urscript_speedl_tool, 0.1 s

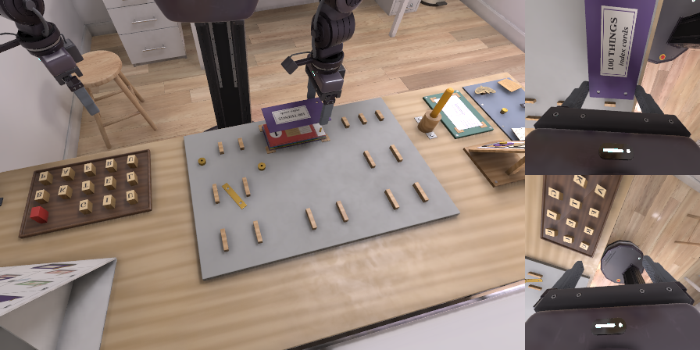R -422 445 509, 0 100 0, -67 0 74, 110. L 130 524 542, 0 100 -1, -24 1 97, 85. Base. Camera 629, -2 84 54, 100 2 0

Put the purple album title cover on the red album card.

speedl(in_tool([0.001, -0.003, 0.001, 0.00, 0.00, 0.00]), a=5) # right
rq_move(0) # right
speedl(in_tool([-0.001, 0.004, 0.003, 0.00, 0.00, 0.00]), a=5) # left
rq_move(69) # left
set_base([0.000, 0.000, 0.00])
